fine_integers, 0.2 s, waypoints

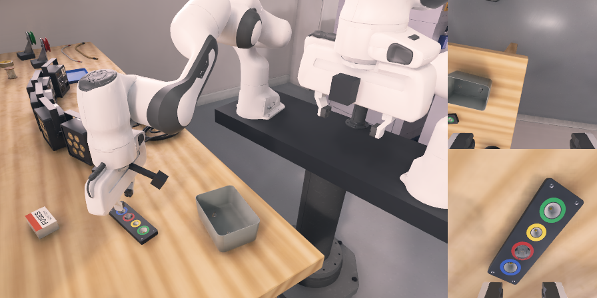R 791 -74 71, 0 0 -100, 81 58 0, 32. L 527 278 311, 0 0 -100, 0 100 0, 80. Camera 993 488 553, -56 -63 -54, -74 67 0
79119,-7396,7111,14321,27916,13,3239,52673,27760,31116,-11,-31412,1,8000

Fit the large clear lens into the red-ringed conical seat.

79121,-7395,10211,14332,27925,4,3239,52658,27774,31117,-12,-31415,0,8000
